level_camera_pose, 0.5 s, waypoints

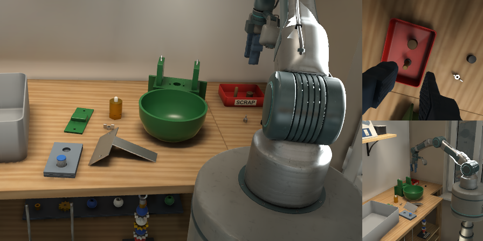R 299 564 1420, 0 100 1, 16 1 -99, 33. Base. Camera 741, 5 50 86, 100 -9 0
R575641605500600501516501401033 B500500500

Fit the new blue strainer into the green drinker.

R551627584499600500516500401033
